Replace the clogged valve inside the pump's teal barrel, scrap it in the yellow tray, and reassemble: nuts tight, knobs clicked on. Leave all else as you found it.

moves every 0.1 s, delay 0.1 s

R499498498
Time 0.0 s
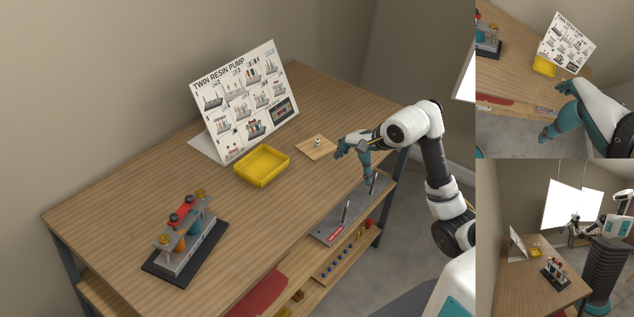C541 R574701469500600500449500586096t515488623i521606624m504606625r487607622l472604602e630713426

B500500503
B501500511
B503500523
B504499535
R499499500 B505499546
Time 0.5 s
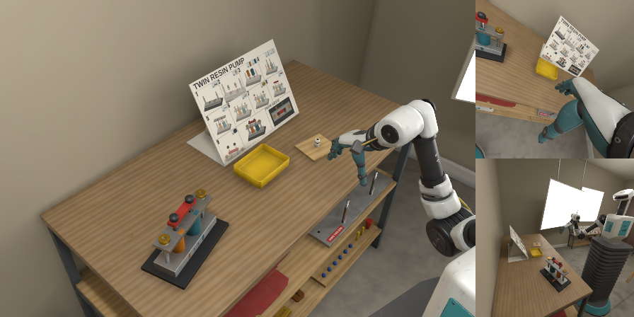C541 R566700468500600500444500583096t515488623i521606624m504606625r487607622l472604602e625713428

B506499555
B507499564
B508499571
B509499577
B509499580
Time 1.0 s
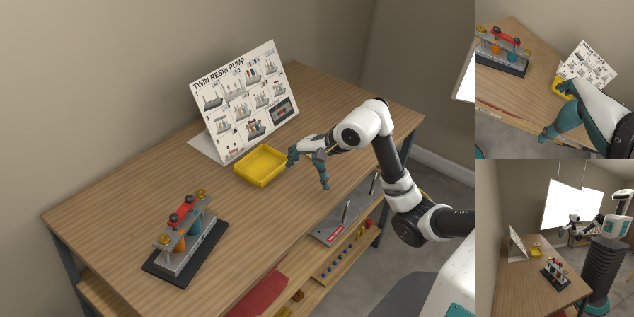C541 R537701460500600500426500568096t515488623i521606624m504606625r487607622l472604602e603713435

B509499582
B509499582
B509499581
B508499577
B508499572
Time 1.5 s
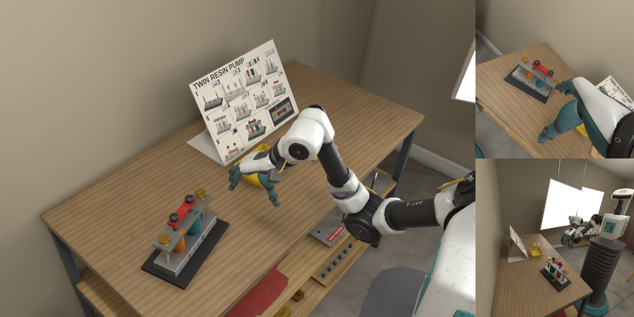C541 R506701443500600500411500546096t515488623i521606624m504606625r487607622l472604602e580713437

B507499565
B506499557
B505499548
B504500537
B503500525
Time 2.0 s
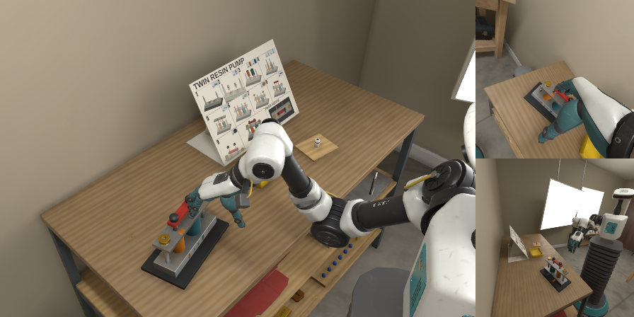C541 R487701425500600500404500526096t515488623i521606624m504606625r487607622l472604602e559713434

B502500513
hold
hold
B500500500
hold
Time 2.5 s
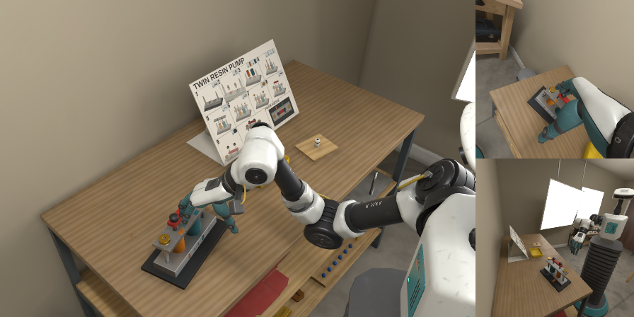C541 R484700421500600500403500523096t515488623i521606624m504606625r487607622l472604602e554713432

Ri501500500r500489501l500498501
Ri502500500m501500500r500458494l502476507
Ri502500500m502500500r502437467l506446496
Rm502500500r503450448l507440468
Rl505463455
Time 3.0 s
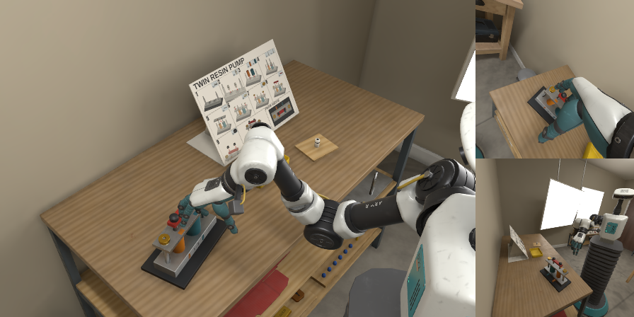C541 R483701421500600500403500523096t515488623i523605624m506606625r489542590l477549597e554713432

Rl501490465
Rl500500486
Rt500501500i500499500m500499500r500501495l500501494
R498497494498500502500t500512501i500485501m500488500
R494494488495499505500
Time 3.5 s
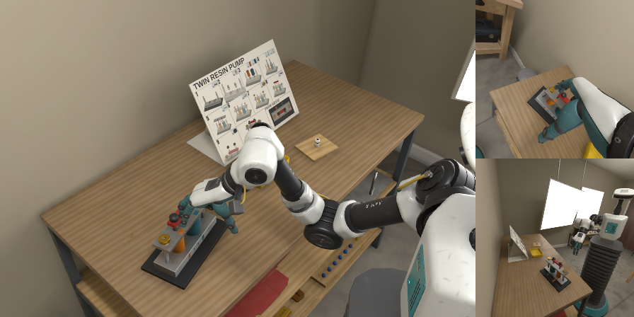C541 R483700421499600499403500523095t515491624i523600625m506603625r490540567l479539560e554713432

R491491481491498508500t500514501i501487500m500488500
R489488478489498510500t500512500i501489500m500488500
R489486475486498511500t500513500i500488500m500488500
R489484473484498511500t500513500i500488500m500488500
R490481471482498511500t500512500i500489500m500488500
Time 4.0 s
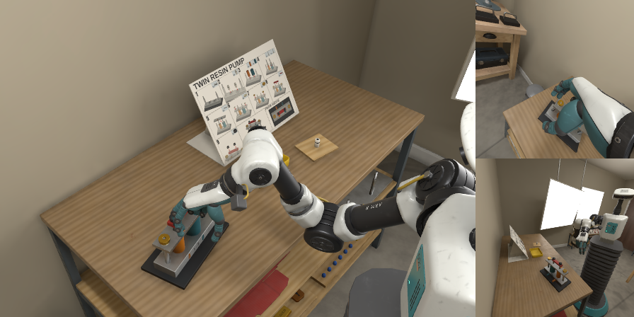C541 R477695409484596478403488521053t515513624i524579625m506582625r490540566l479539560e554714430

R490478469479498512500t500510500i500495500m500489500
R492474468477498511500t500502500i500496500m500495500
R494471469475497511500t500502500m500497500
R497466469473497511500i500497500r500500499
R499464470470497510500t500507499i499496499m500496499r500500497l500500497
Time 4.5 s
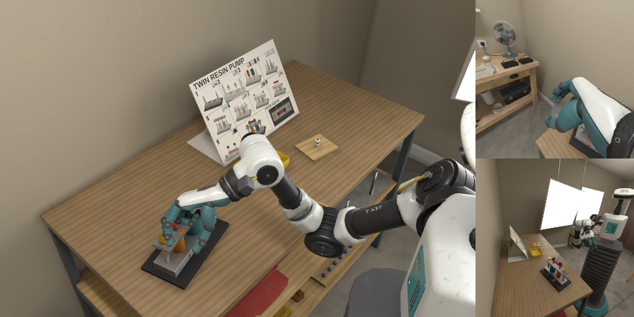C541 R473683394470578445405480523037t515520625i524571625m506572625r490540566l479539560e554715428

R502460473468496508500t500502500i500499500m500498500r500500499l501500500
R504458476467495507500i500502500m501500500r500500501l500500501
R507455481465495506500t500498500m500502500
R509454485464494505500m500501500
R511453491463494504500
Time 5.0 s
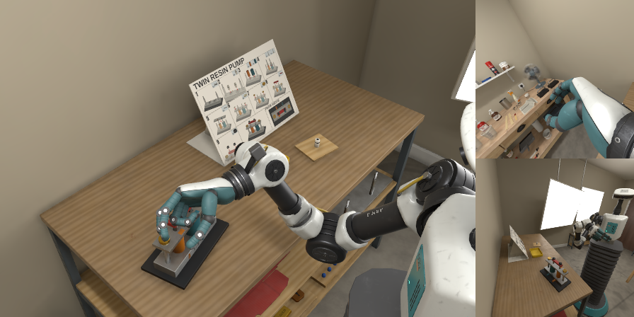C541 R475657380470524408405485527034t515523624i524572625m506571625r490540566l478539560e554717424

R511453497463493502500
R512455503463492501500
R512457509463492501500
R512460514463491500500
R511464517465491499500
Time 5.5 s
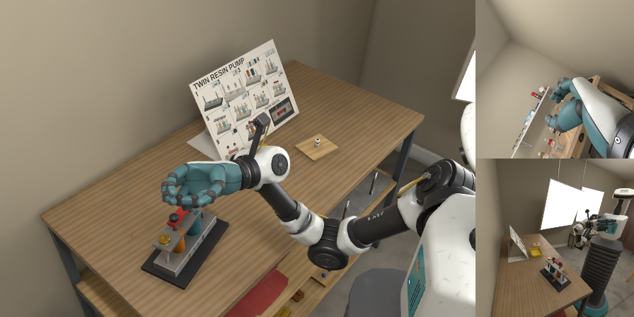C541 R481633384482462409402500519034t515522624i524572625m506571625r490540566l478539560e555719421

R509468521466490498500
R508472524468490498500
R507476526469490498500
R506480526471491498500
R504484525473492498500
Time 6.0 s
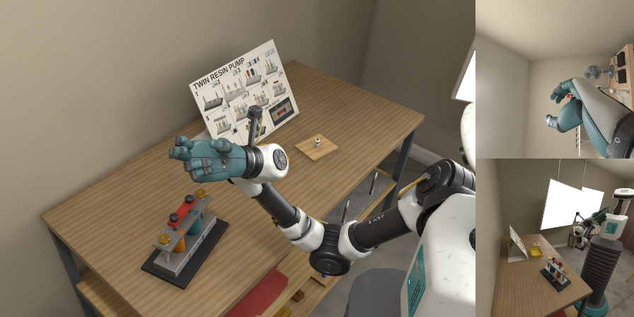C541 R485618398493420441401510499034t515522624i524572625m506571625r490540566l478539560e556720418

R503487525475492498500
R502491523477492498500
R501493521480493498500
R501495514486495499500
R501497506
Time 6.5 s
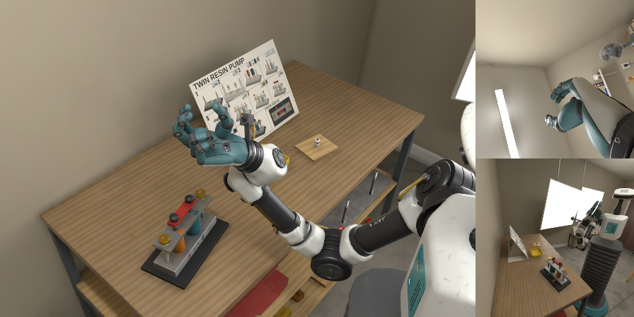C541 R485613411494404473402511483034t515522624i524572625m506571625r490540566l478539560e556721415

hold
hold
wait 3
R502497496
R502496496
hold
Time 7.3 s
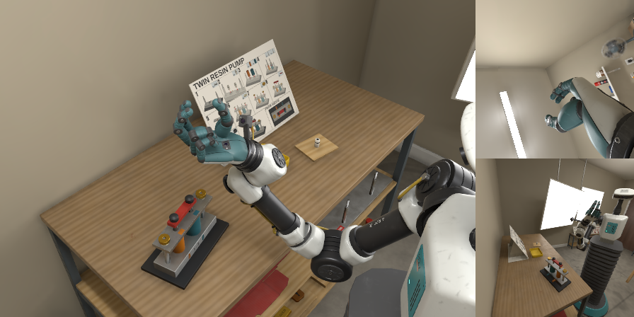C541 R485613411495403475402510482034t515522624i524572625m506571625r490540566l478539560e556721415

hold
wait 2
R501498501498499500500
R501496506494498500500
R500495512490498500500
R499494518486497500500
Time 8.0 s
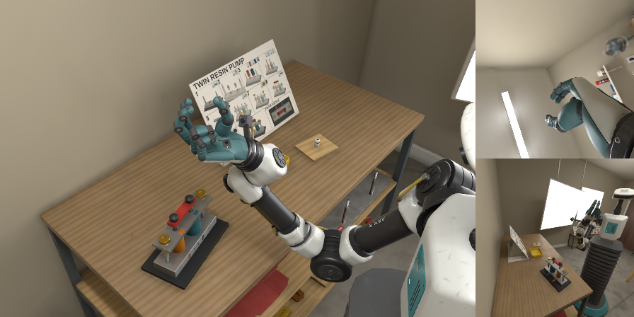C541 R485613413495403478402510480034t515522624i524572625m506571625r490540566l478539560e556721415

R498495524481496499500
R496497530477495499500
R494500535473494499500
R492504539470492499500
R490509543466491499500
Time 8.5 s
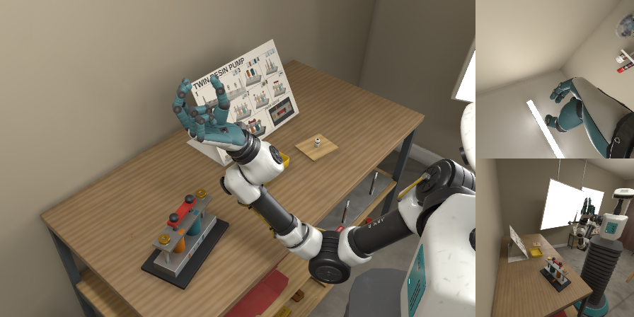C541 R483612430493402517405501469034t515522624i524572625m506571625r490540566l478539560e554720413

R486517546463491498500
R483525546460490498500
R480534544457490497500
R477543539455489497500
R474551532454489496500
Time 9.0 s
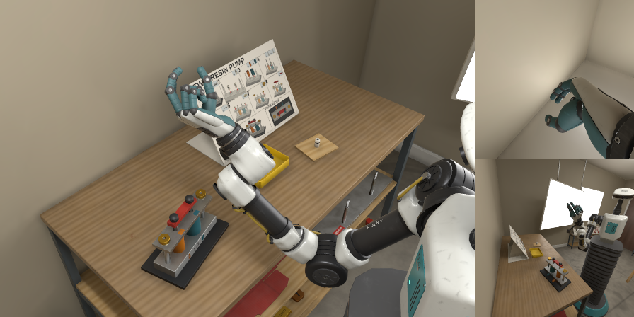C541 R473626456481435573411480459034t515522624i524572625m506571625r490540566l478539560e551719409

R472558524453490495500
R471564515452490494500
R472568503452490493500
R474569492453491492500
R477568482454491490500
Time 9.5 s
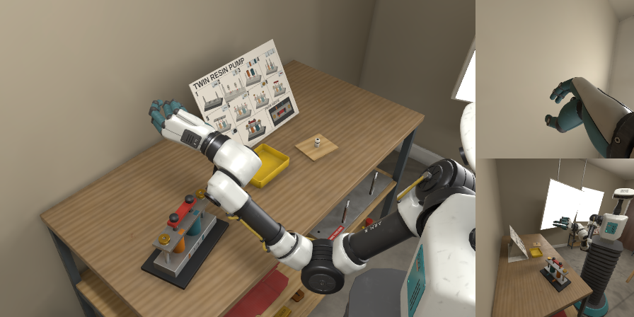C541 R458661466462510592414459469034t515522624i524572625m506571625r490540566l478539560e548717403

R481565474455493490500
R486561468455496490500
R491554467458501491500
R497544471463505492500
R501536476468507493500
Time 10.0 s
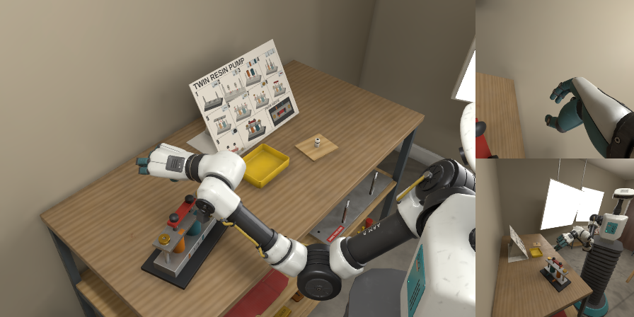C541 R450696451465576555408460497034t515522624i524572625m506571625r490540566l478539560e545715399

R503529479472509494500
R503525480475509494500
R503520481479509494500
R504517483482509494500
R504513486486508495500
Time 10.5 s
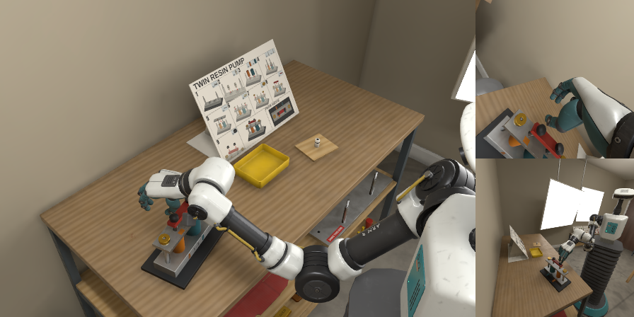C541 R452711439480596519407476526034t515522624i524572625m506571625r490540566l478539560e543714397

R504510488489506496500
R503506491492504497500
R503503494495503498500
R501501497
hold
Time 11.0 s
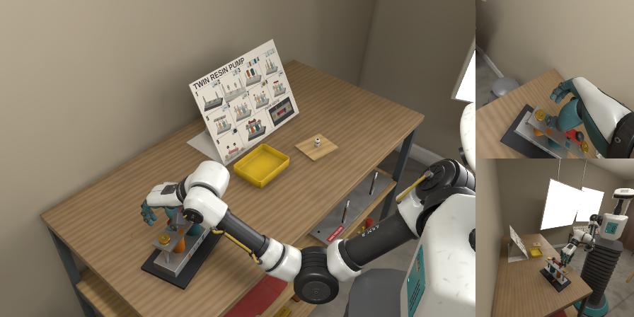C541 R453716435487599506408486537034t515522624i524572625m506571625r490540566l478539560e543713397

hold
R501498499
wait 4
R501498500
hold
hold
R500499499499500499500
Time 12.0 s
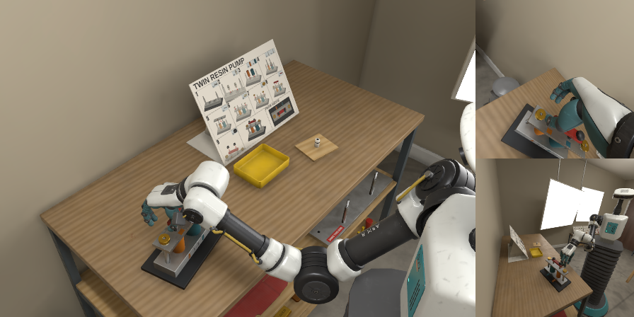C541 R454716435487599505408486538034t515522624i524572625m506571625r490540566l478539560e543714397

R499503499497500493500
R498507499494500488500
R498505499496500490500
R500501499498500496500
hold
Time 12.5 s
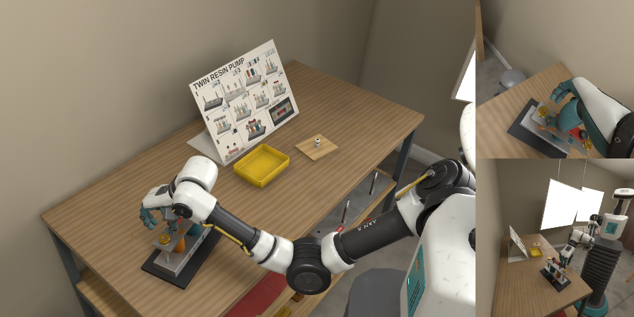C541 R453719435500600500407500538034t515522624i524572625m506571625r490540566l478539560e539710400

hold
hold
R500506500
R500514500
R501522500
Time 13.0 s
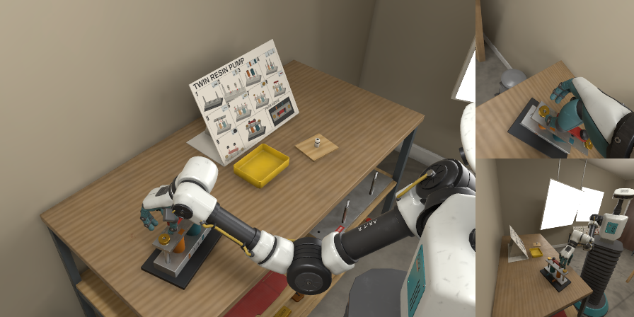C541 R453722435500600499408500538034t515522624i524572625m506571625r490540566l478539560e540711400

R501524500
R501521500
R500515499
R500507499
hold
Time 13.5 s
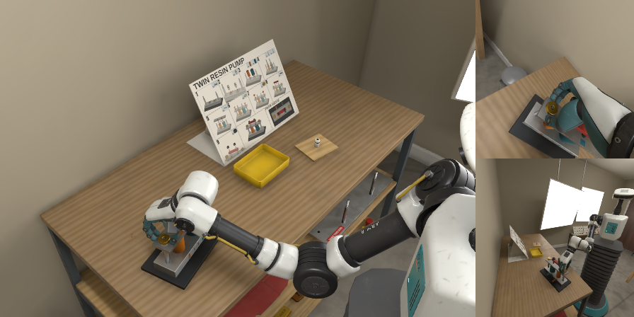C541 R453731436500600499408500538034t515522624i524572625m506571625r490540566l478539560e543714400

hold
Rl501500500
hold
Rt500504500i500496500m500495500
hold
Rt500504500i500496500m500495500
Rt500499500i500496500m500496500
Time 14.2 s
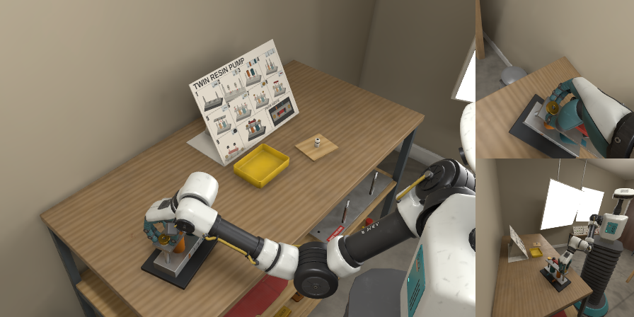C541 R453731436500600500408500538028t515525624i524568625m506566625r490540566l479539560e543714400

Rt500505499i500498500m500498499
Rt502524493i499490497m500490496r500500498l500500498
Rt504535487i498485495m499485493r500500497
Rt504535485i498485494m499485493r500500497l500500497
R500498499501498500500t505538483i497483494m499484492r500500497
R500497499501494500500t505539481i497482493m500483491r500500497l501500498
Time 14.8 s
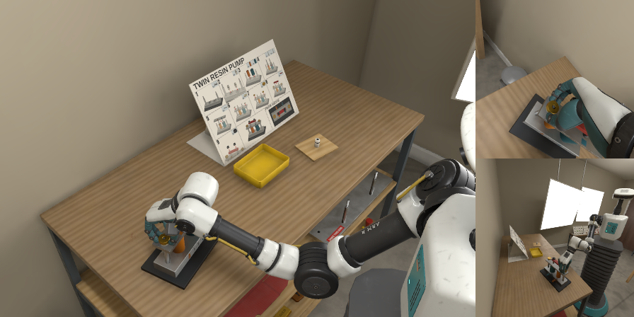C541 R453731435500600500407500538021t515528624i524564625m506563624r490540563l479539557e544714400

R500497499500482500500t505540481i497481493m500482491r500500497l501501498
R500498499500465500500t505538482i498482493m500483492r500500497l501501498
R500498499500453500500t504533485i498484494m499485493l500500498
R500498498500449500500t503528489i498488496m499488495r500501497l500500498
R501497498500459501500t502524492i498490497m499490496l500500498
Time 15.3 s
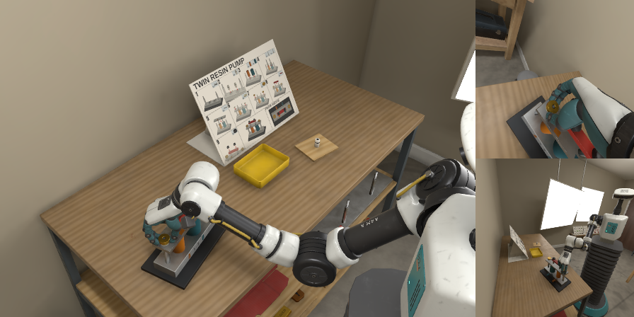C541 R453731436501600500401501487021t516528624i524565625m506563624r491540559l479540554e543712413

R501497498499478501500t501522493m500491497l500501498
Rt500520493i498490497m500492497r499501499
hold
Ri499491497r499501499l500501499
Rt501516495i499492498m500493497r500501499
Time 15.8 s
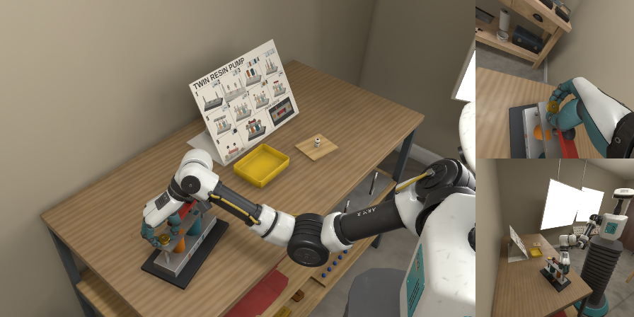C541 R453731435500600500409500459022t515528624i523566625m506564625r490541557l479541552e542710417

R500498499501501500500t500506499i500497499m500497499r501500500
R500498499502505500500t500499500i500501500m500501500r500499501l500499501
R498498498504518500500t500497500i500503500m500503500
R496498498507532500500t500496500i500505500m500505500
R494498497509541498500t500485499i500516500m500516500r500500503l501499503
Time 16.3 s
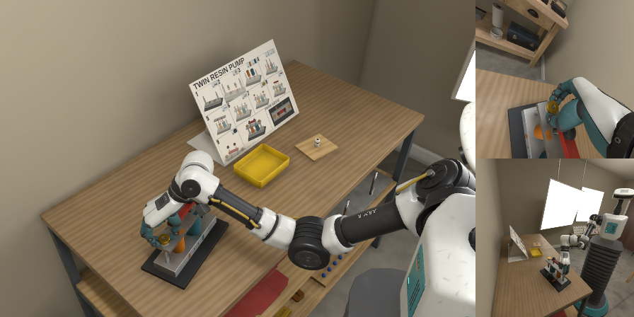C541 R453731436500600502405501469027t515525624i524567625m506565625r490541557l478541552e542711414

R493498497509541498500t501485500i500513501r500499503
R492498497507527498500m501510500r500501505
R493498499504511499500t500498500i500502500r500500505l500500502
R495498508
R496498514t500503500r500499503l500500502
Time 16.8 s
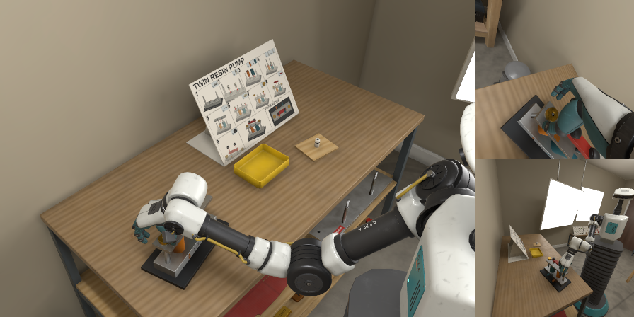C541 R449731435507599512402504521057t516509624i524582626m506581625r490541563l478540556e539709400

R491498514t499504501r500500502
R484498509l500500502
R479498505t500508500r500500501
R477498500t503511500
R481498486t505511500l501500501
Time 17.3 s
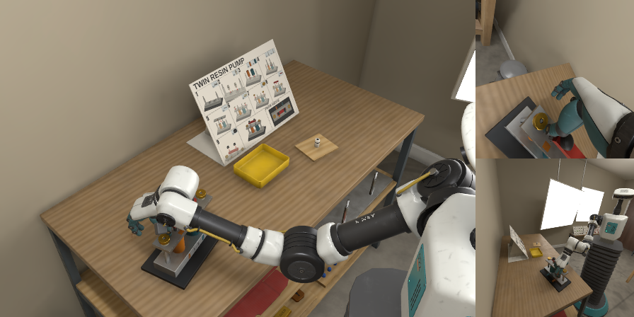C541 R442731442507599513402504521057t511509624i524582625m506581625r490540566l478540558e533703405

R490498475t503504500
R506497477t501499500
R519498486t500496500l500499501
R524499495
R524499500
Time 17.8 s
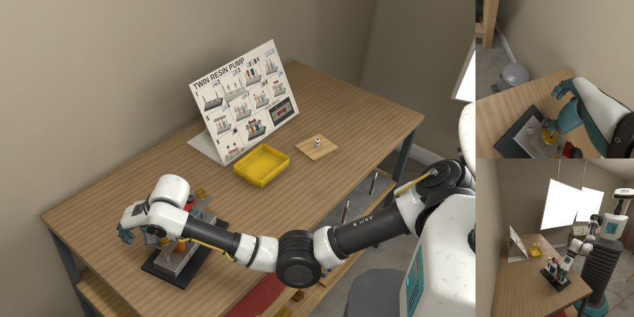C541 R442731433506599513402503521048t518519624i524582625m506581625r490540566l479539559e536706399

R518499511t495491500
R509498519t493491500
R497499520t491494500
R486499515t490501500
R479498510t493507500
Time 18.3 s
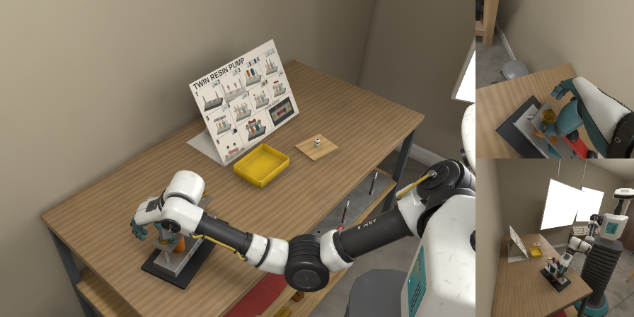C541 R447731439507599513402504521065t515502624i524582625m506581625r490540566l479539560e536707403

R476497504t497510500
R480497489t503511501
R490498476t504507501
R506497478t505502500
R519497488
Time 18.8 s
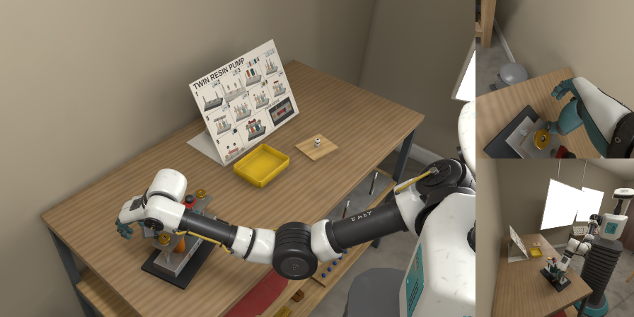C541 R438731437507599512402504521054t511512624i524582625m506581625r490540566l479539560e532701402

R524498497t502498500
R523499500t500491501
R518500510t496486501
R510499518t493487500
R499499520t490490500
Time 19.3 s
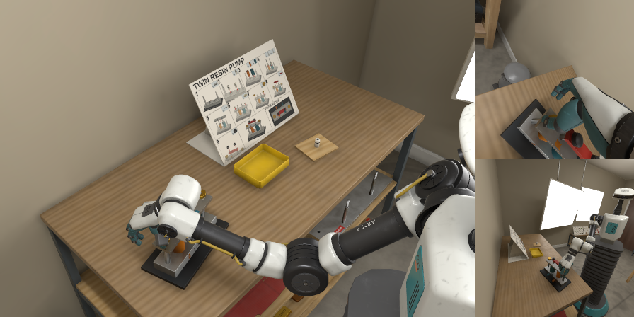C541 R447730435506599512402503521056t524511624i524582625m507581625r490540566l479539560e538709401

R487499516t488499499
R479498511t492505500
R476497504t497509500
R481497489t502509501
R491498476t503507500
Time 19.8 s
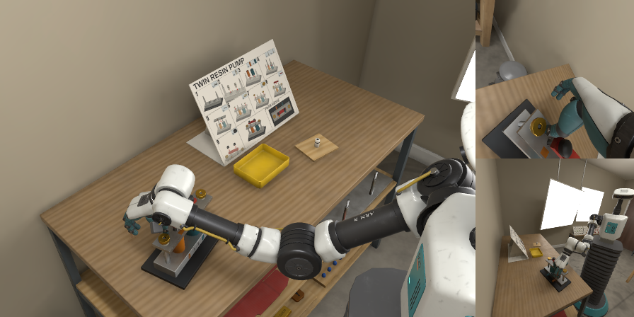C541 R440731441507599512402504521059t509508624i524582625m507581625r490540566l479539560e532701404

R506497478t505503500
R519498488t505501500
R524498497
R524500500t501491501
R519501509t497485501
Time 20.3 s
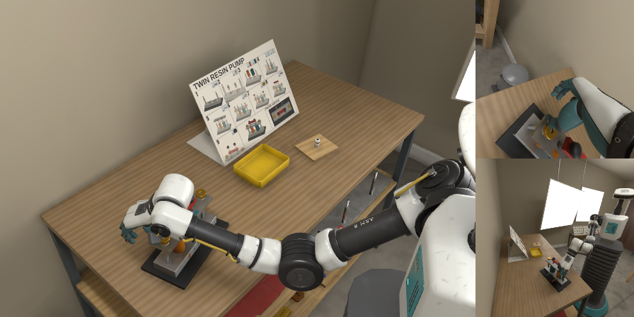C541 R444730433505599512402503521043t520524623i524582625m507581625r490540566l479539560e537707399

R511501518t493484501
R498499520t490488500
R487499516t489497500
R479498511t492504500
R476497505t496508500
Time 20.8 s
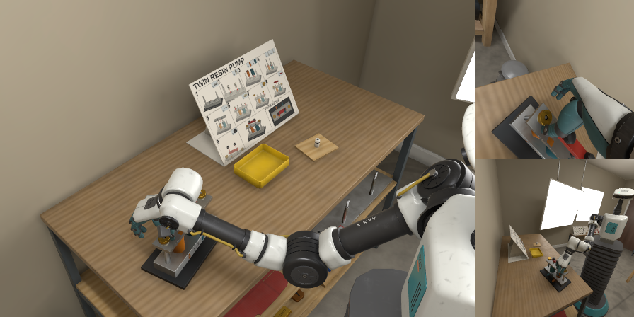C541 R445731440507599512402504521067t512500624i524582625m507581625r490540566l479539560e535705404

R480497489t501510501
R490498475t504508500
R506497477t505505500
R519498487t506502500
R524498497t503499500
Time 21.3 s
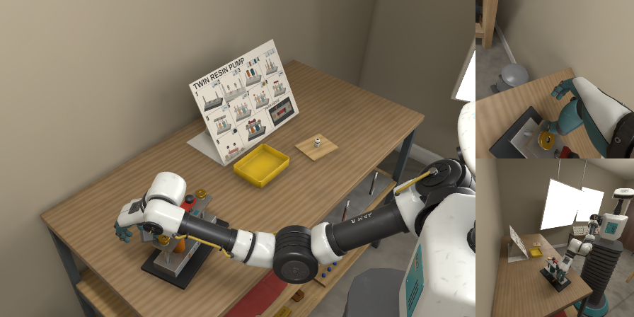C541 R440730434506599513402503521050t513517624i524582625m507581625r490540566l479539560e534704400

R524499500t502491501
R520500508t498485501
R516500514t493485501
R516499509t491489500
R517499498t492496500
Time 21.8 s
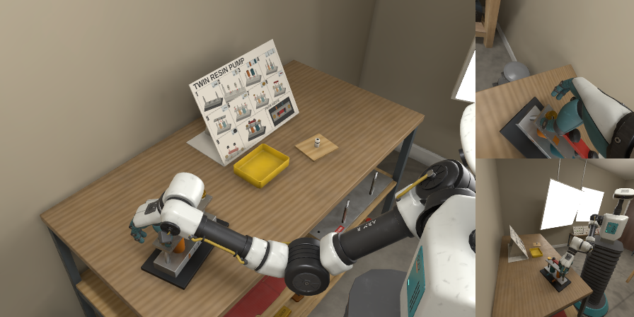C541 R450730436506599513402503521059t517508624i524582625m507581625r490540566l479539560e539710400

R513499493t498502500
Rt501505500
R501498497
Rt501503500
Rt501502500
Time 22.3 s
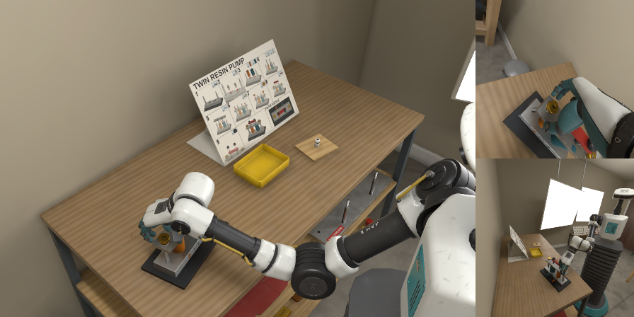C541 R453730435506599513402504521056t514510624i524582625m507581625r490540566l479539560e541712399

R495498500
R486499500
R483499504
R489498510
R493497513
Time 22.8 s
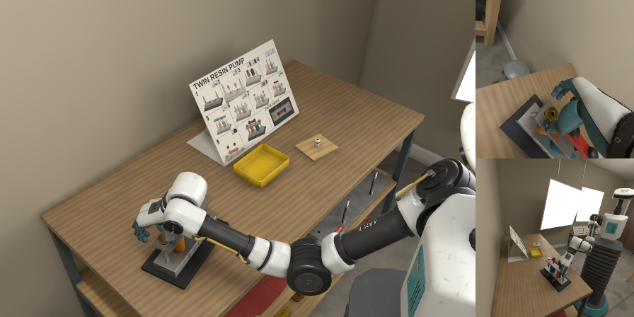C541 R449731436507599512402504521059t516507624i524582625m507581625r490540566l479539560e538709401

R489498511t498507500
R482498508t498510500
R477497506t500513500
R478497496t504515500
R484498480t505510500
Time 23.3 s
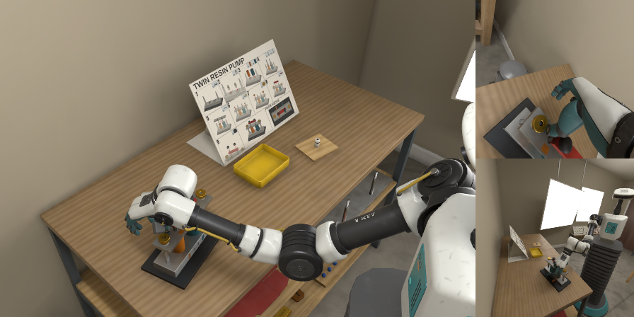C541 R441731442507599512402504521055t512512624i524582625m507581625r490540566l479539560e532702405

R498497474t502500500
R514497482t501496500
R523498493t500495500
R524498499
R520499505t497490501
